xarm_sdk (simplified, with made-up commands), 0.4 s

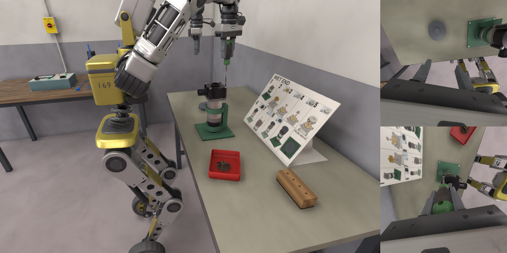R 431 11 397, 0 0 -100, -91 -42 0, 32. L 359 301 367, 0 0 -100, -31 -95 0, 58. Base. Camera 118 -868 565, 14 86 -49, 98 -17 -2
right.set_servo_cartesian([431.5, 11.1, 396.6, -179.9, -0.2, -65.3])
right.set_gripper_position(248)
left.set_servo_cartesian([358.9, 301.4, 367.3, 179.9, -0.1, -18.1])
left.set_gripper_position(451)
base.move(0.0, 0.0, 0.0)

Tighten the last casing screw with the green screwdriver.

right.set_servo_cartesian([431.7, 10.4, 404.1, -180.1, 0.0, -47.2])
right.set_gripper_position(175)
left.set_servo_cartesian([359.6, 301.3, 367.2, 179.9, -0.1, -18.1])
